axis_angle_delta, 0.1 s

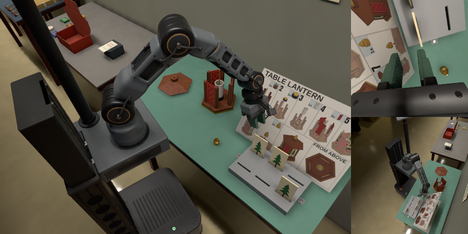R 517 -224 961, 3 -34 -94, -100 -10 0, 28. Base. Camera -14 -669 1754, 26 62 -74, 86 -49 -11

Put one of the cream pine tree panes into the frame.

position: -1.2 -3.5 -0.6; rotation: -0.04 0.02 1.00 6.0
base: 0.0 0.0 0.0
